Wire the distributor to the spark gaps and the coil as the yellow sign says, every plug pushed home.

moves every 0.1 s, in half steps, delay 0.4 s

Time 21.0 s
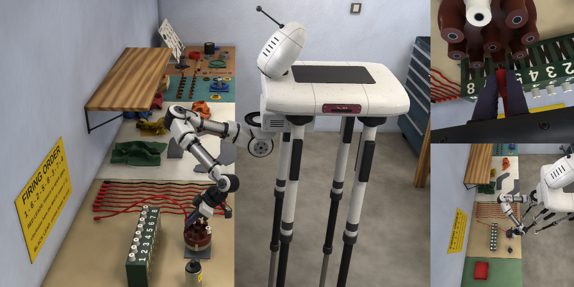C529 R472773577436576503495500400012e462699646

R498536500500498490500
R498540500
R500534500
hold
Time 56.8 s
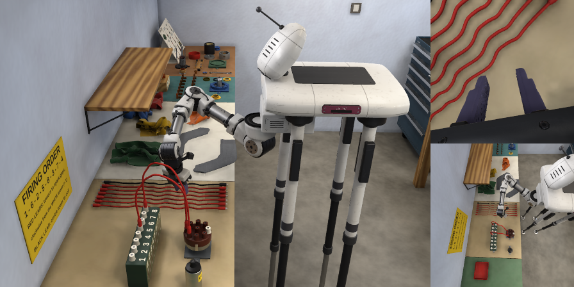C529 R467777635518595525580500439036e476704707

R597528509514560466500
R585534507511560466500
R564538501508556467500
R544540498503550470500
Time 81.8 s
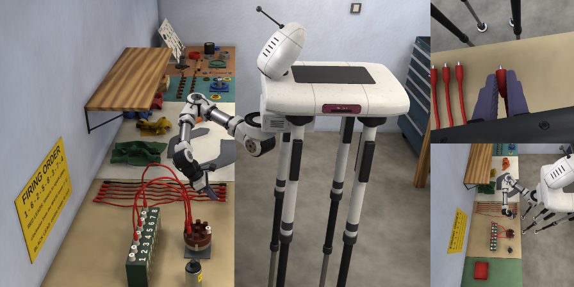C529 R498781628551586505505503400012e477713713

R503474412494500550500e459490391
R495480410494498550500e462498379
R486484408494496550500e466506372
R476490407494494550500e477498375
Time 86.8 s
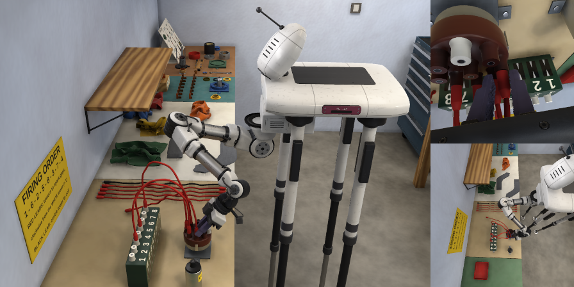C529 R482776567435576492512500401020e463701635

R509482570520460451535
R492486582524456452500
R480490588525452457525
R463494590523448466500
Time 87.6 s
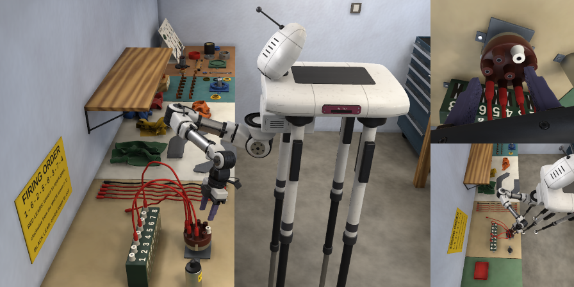C529 R490768583471595489546504411056e460707669

R418512574512440493500e531530567
R410514571514440495500
R407516566513440497500
R403518560515440499500
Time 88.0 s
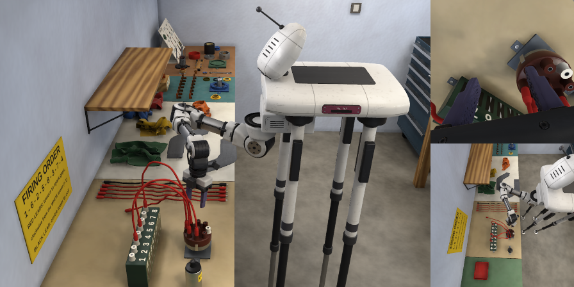C529 R478768602492600496580504440060e464717692

R399520557515442499500e513484515
R394522554516442502500e509460504
R389520549516444502500e502470499
R386522544517444504500e493492488
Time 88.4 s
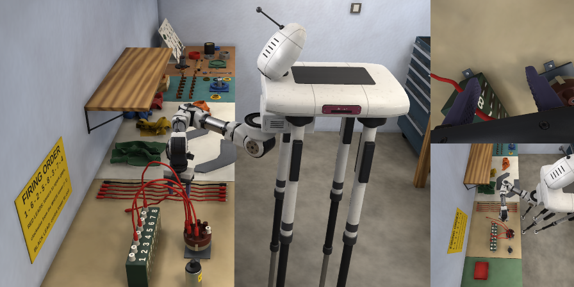C529 R461770617497600503597503477060e470723704

R384524537519444505500e486500480
R383528531521444507500e484494473
R387530525520446509500e482498471
R401534517519448513500e484502473
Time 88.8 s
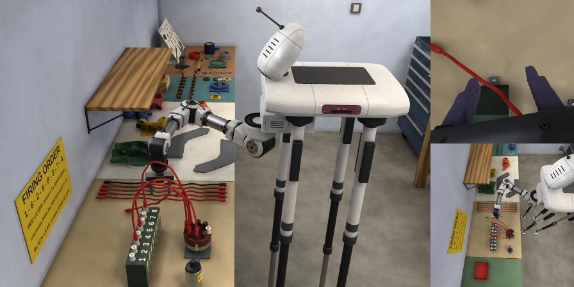C529 R443774627496599511599503512060e471719706

R422536507517452515500e488506481
R451532498514462512500
R477524494508472510500
R494514492504484507500
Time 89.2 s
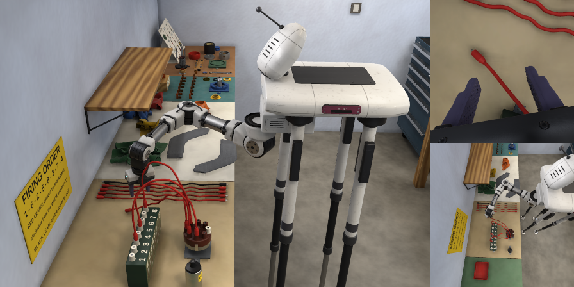C529 R418780635487597522586500552060e468719702

hold
hold
hold
R500500500
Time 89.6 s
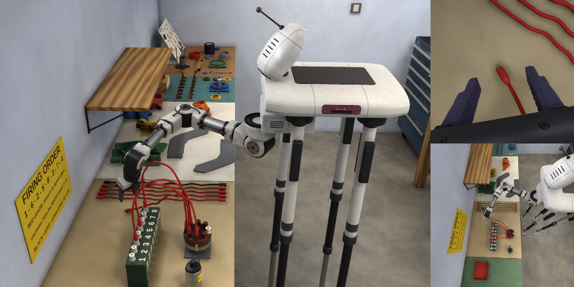C529 R406786636474593525569500573060e467721699

hold
R498504501500496500476
R493510502502488500500
R489520503501478502500
R484530504503468505500
R486542507502464507497
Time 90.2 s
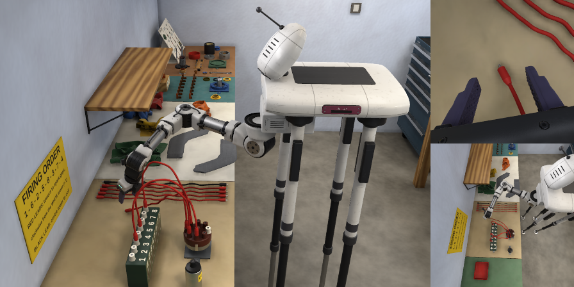C529 R406787636471592525567500575060e467721699

R491552504502464507500e510516519
R500556498501472504491
R510552494
R514542493
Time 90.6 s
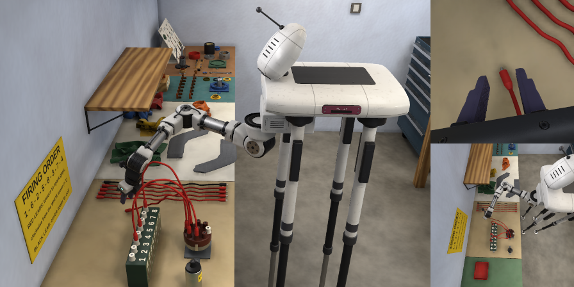C529 R404790636467592522556500583036e467723701

R512528493
R509516496
hold
R502504500
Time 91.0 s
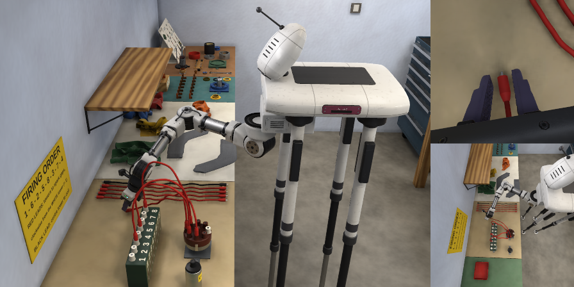C529 R404800637461590517539500592026e469727704

hold
R500504500500500498474
hold
hold
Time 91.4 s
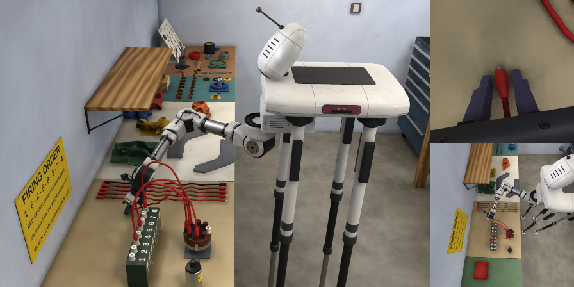C529 R406804635460590517539500592026e469729704

hold
hold
hold
hold
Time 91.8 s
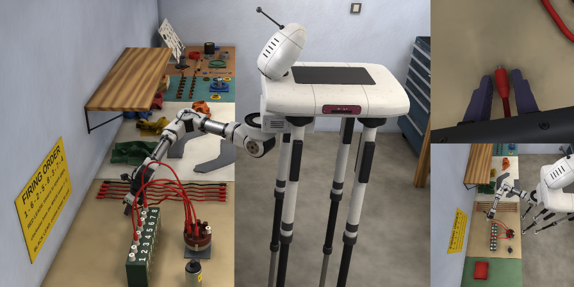C529 R406804635461590517539500592026e468729703

hold
R505486495499500498500
R511466490496502493500
R509448473490506483500
R506444452487510470500
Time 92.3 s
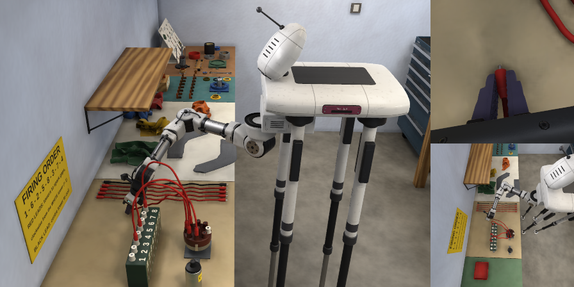C529 R406804636461590517539499592012e468729703

R501442428482512465500e469490443
R499440413480514464500e465494432
R495438404480514466500e466494421
R494442398479514468500e466500413
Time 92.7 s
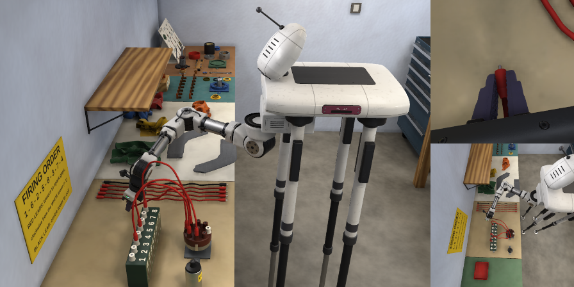C529 R407797632468594514541501591012e468727703

R495446394479514470500e469506410
R498448390479516470500e475506409
R501458387476516471500e478506406
R502462383476516473500e486506408
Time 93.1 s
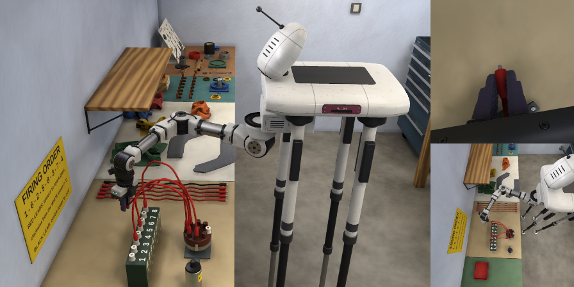C529 R407786615493600503550501587012e462725690

R505470382475516475500e488512406
R508476378475516477500e494514410
R510484375474514479500
R515490374476514482500
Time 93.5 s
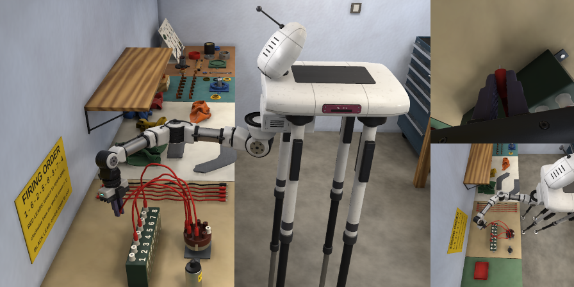C529 R407776593513598487559503580012e457726672

R523494374478510480500
R532488380478504480500
R556476407483490477500
R573464440487478476500
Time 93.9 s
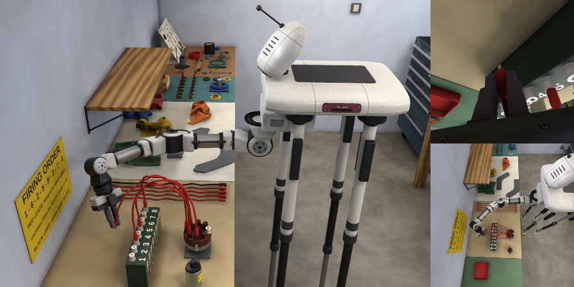C529 R408771568526591469568506573012e455729653

R577464474493470480500e508494467
R569478496498472483500e501494486
R548498506500480490500e500506500
R528510503500488494500e501514502
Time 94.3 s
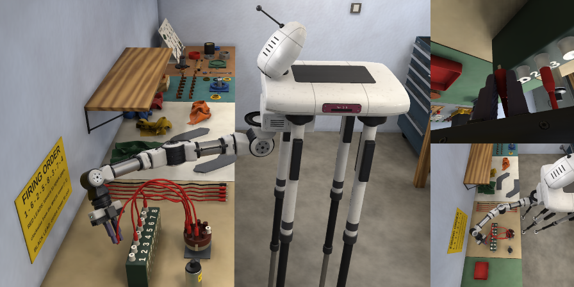C529 R417768547540582458568505573012e458732635

R513514499e501514502
Re500502500
hold
hold
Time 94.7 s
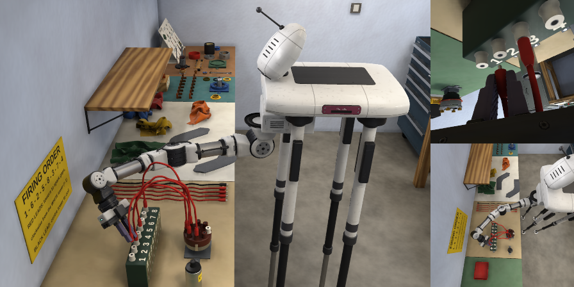C529 R428764545553576464556500583012e459732631

R500506500502500500500
R498510500504500501500
R499512498504500501500
R500510498
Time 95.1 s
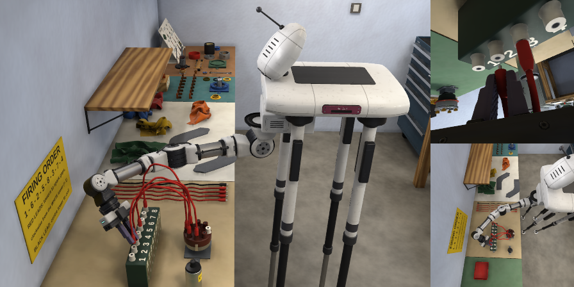C529 R430766545555576465554500584012e459733631

R500510500502500500500
R500512502
R500516500
R502520499501500502500
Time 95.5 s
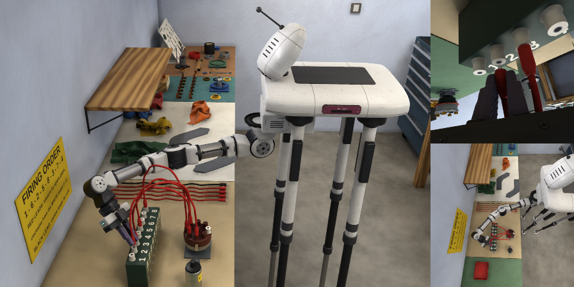C529 R430768545555576466554499584012e459733630

R502530499
R502538499503500503500
R500544498
R500550498
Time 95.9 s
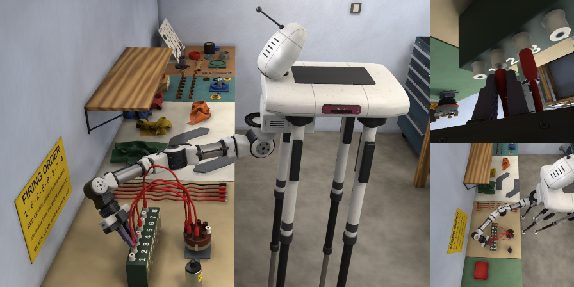C529 R430769545554577466554499584012e459734630

R500546498506500501500
hold
hold
R500524500504500499500
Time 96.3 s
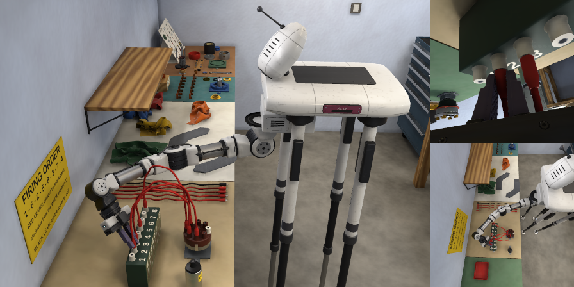C529 R430771545553577466554500584012e459735630

R500508500503500497510
R500504500500500498508
hold
hold
hold
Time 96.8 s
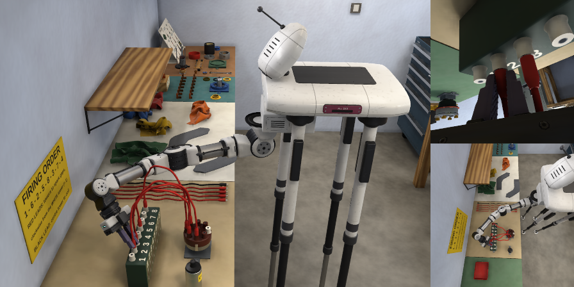C529 R430771545554577466554499584012e460735630

R500500500
R498496501
R481486510
R463474524502502500500
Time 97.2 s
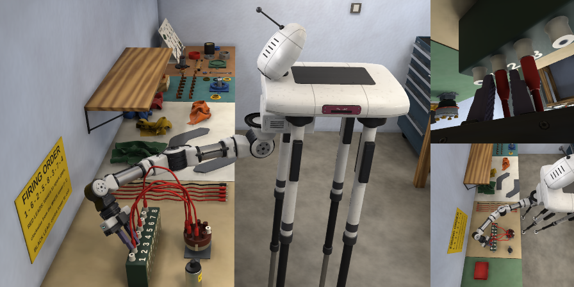C529 R430772545554577466554499584020e459736630

R445464540505512505500
R434462558508524510514e487462542
R432466584513534514500
R438474608515540514516
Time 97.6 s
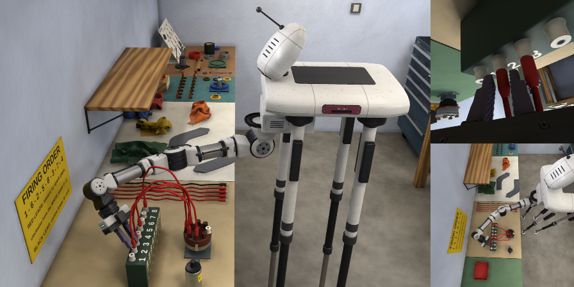C529 R428771545554577466554499584020e460735630

R453488624517542515500
R467496632517544513500e495490655
R487506635518544511500e507492654
R502510634520544509500e523488650
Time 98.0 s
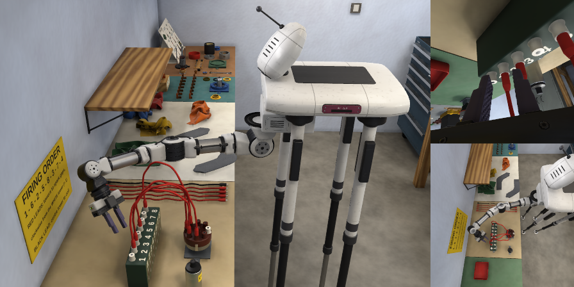C529 R415763559542583463568498573035e458728637

R517514630523546508500e532490638
R531512623523548506500e539478625
R546516612525550506500e548472615
R558518605528550505500e551468601
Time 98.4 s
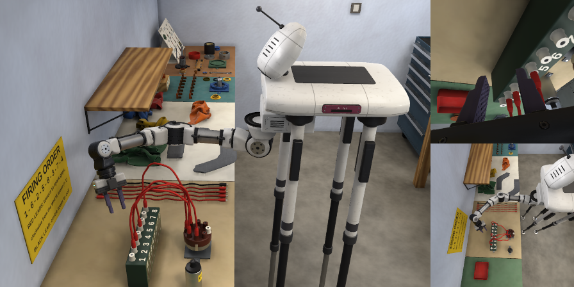C529 R409763586523590464587497549036e456727667

R571518596531550501500e550464582
R579516588531550499500e549456568
R587518579532550496500e546454555
R593518575532552494500e541452541
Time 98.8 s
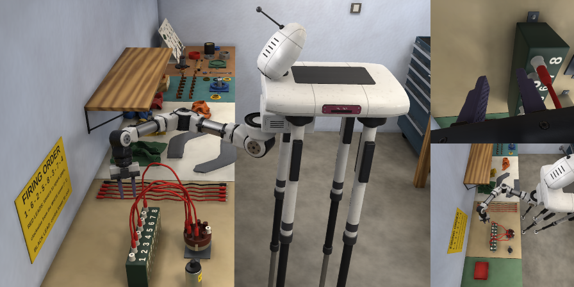C529 R416766610507596474599497516036e464723694

R599518568532552489500e536454530
R604520563532550487500e532458522
R608520556531550485500e527462515
R611520550531550483500e522468512
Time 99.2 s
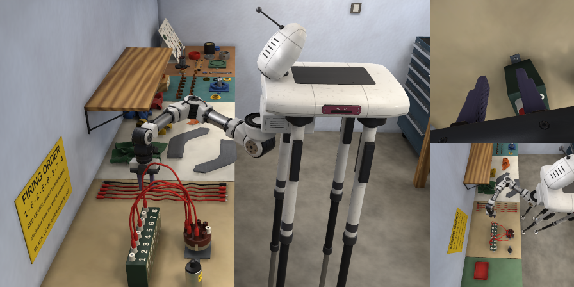C529 R430769625501600491599498485036e474715709

R614520547528550478500e520474509
R617520543527548476500e518480509
R618520540525548473500e519486513
R617520535524550471500e519494515
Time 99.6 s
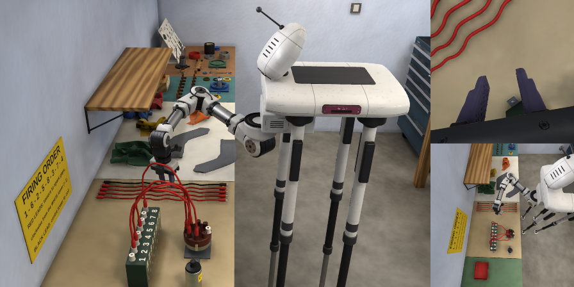C529 R450773638508599510587498451036e481707715

R616524533522550470500e521504522
R613528528518550467500e524512529
R606534522515552465500e525524533
R595538517511554464500e528536536
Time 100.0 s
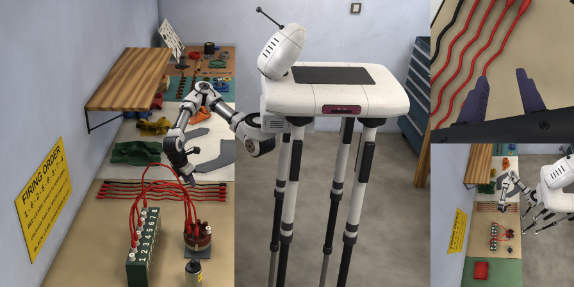C529 R476777649530592523562499422036e486702718

R574544510509552465500e526544535
R552544505506546468500
R529540501504536476500
R515530498500526484500
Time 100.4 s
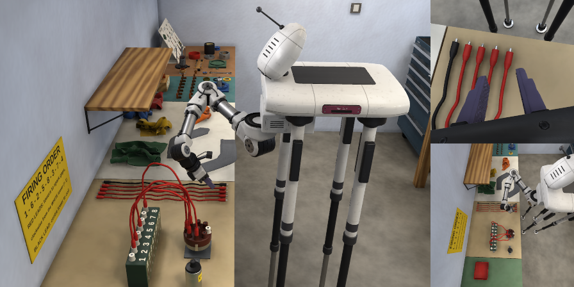C529 R498784654557580518530500405036e491704723

R504516499500514492500
hold
R498500500
hold
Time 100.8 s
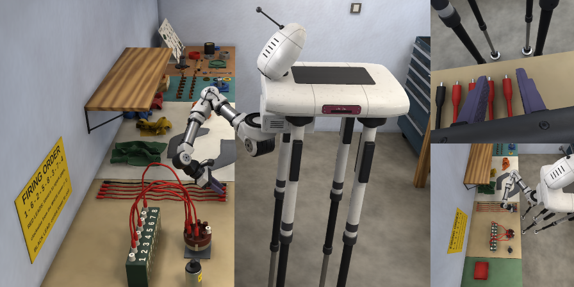C529 R508792655574567501501500400036e496713729

hold
R502518500500500500484
R502534500
R502544499499502498500
R500544498
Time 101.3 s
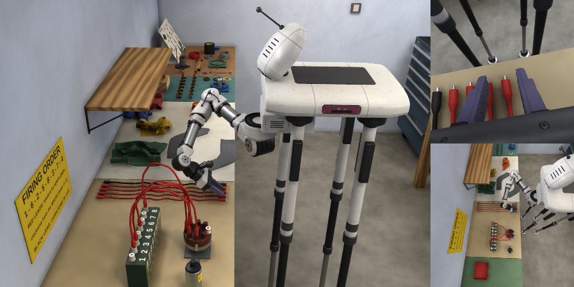C529 R508793655576565498497500400036e496716731

R502536500
R500524500
hold
R500504500
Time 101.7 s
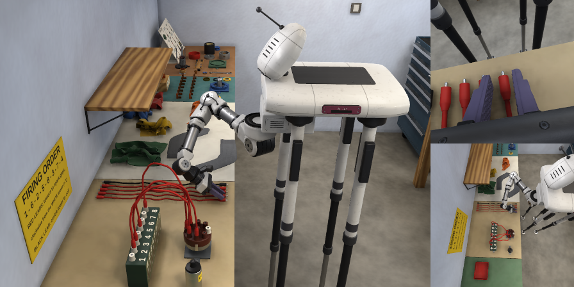C529 R508798655576565497496500400026e495720731

hold
R500502500500500500480
hold
hold
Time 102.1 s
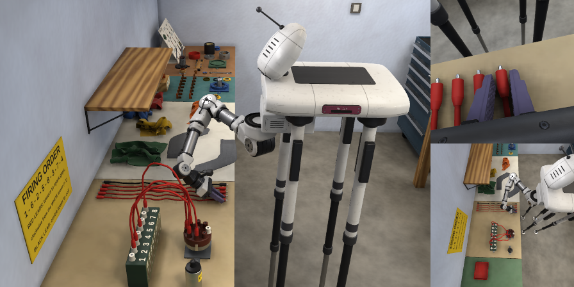C529 R509804655577564497496500400020e494724730

hold
hold
hold
hold
hold
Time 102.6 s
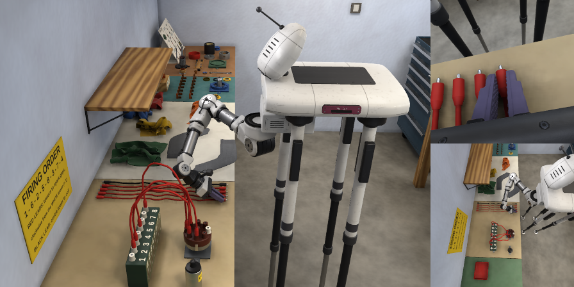C529 R509804655577564497496500400012e494724730

R492484498499500504500e504482501
R485462494500502508500e505462497
R477442478502504517500
R470438455503506528500
R469442426504504532500
R470448404506504532500e448444442
R474452390509504531500e432446424
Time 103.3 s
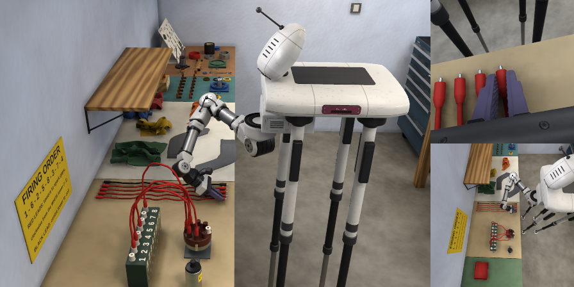C529 R507800655575566497496500400012e494720730

R476454391510506533500e431466419
R478454396512506536500e431486419
R483454403513506538500e432500415
R488456408514508543500e437488404
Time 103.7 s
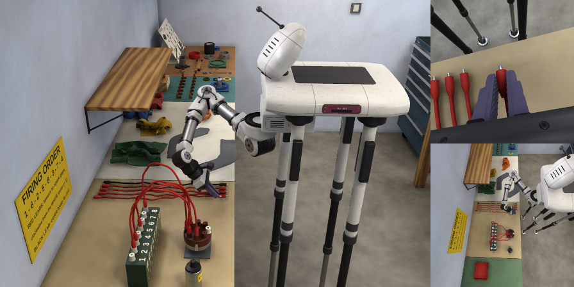C529 R501789642560580497493502400012e489709724

R491462413513510548500e444482395
R495470419512510552500e449478380
R496476423511510556500e454482369
R489478427508512558500e463486365
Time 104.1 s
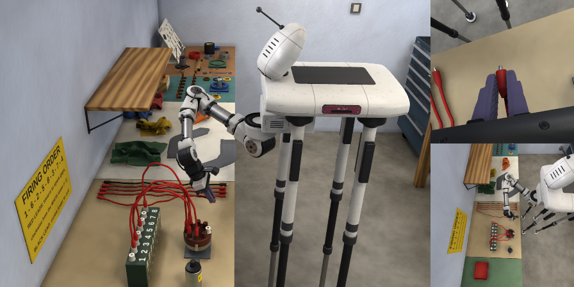C529 R497781623542591502489507401012e476704706

R479478433508512560500e470500365
R467478440507512562500e484494366
R462480447507512562500
R457488456508512558500
